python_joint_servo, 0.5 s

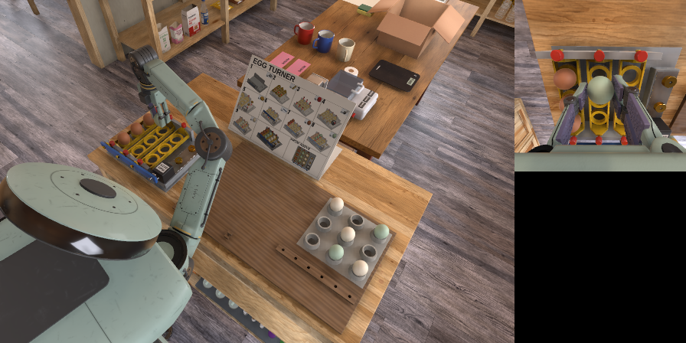R joints -20 118 -85 70 -65 104 81, 526 486 106, 0 0 -100, 21 -98 0, 41. Torso joints 525. Base. Camera 144 -388 985, 44 41 -80, 73 -68 4
arm.servo_j([-0.341, 2.055, -1.486, 1.215, -1.138, 1.809, 1.413])
arm.gripper.move(0.041)
torso.move(0.525)
base.move(0.000, 0.000, 0.000)

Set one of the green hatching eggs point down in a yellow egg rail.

arm.servo_j([-0.333, 2.034, -1.500, 1.247, -1.151, 1.775, 1.425])
arm.gripper.move(0.038)
